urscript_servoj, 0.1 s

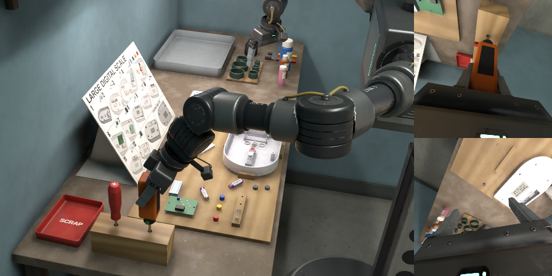R joints 119 38 -122 128 -70 3 -145, 450 -291 199, 11 -9 -99, 64 77 0, 110. L joints 105 64 -114 91 -53 -7 116, 616 517 179, 50 1 -87, -1 100 0, 42. Torso joints 787. Base. Camera 311 1421 936, 16 -83 -53, -98 -21 5
servoj([2.0759, 0.6664, -2.1328, 2.2365, -1.2299, 0.0537, -2.5315]) # right
rq_move(0) # right
servoj([1.8336, 1.1238, -1.9954, 1.5849, -0.9168, -0.1266, 2.0239]) # left
rq_move(158) # left
set_torso([0.787])
set_base([0.000, 0.000, 0.0000])

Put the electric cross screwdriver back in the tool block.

servoj([2.0758, 0.6672, -2.1331, 2.2373, -1.2299, 0.0530, -2.5314]) # right
servoj([1.8243, 1.1237, -1.9949, 1.5878, -0.9100, -0.1336, 2.0236]) # left
rq_move(181) # left
set_base([0.000, 0.000, 0.0003])
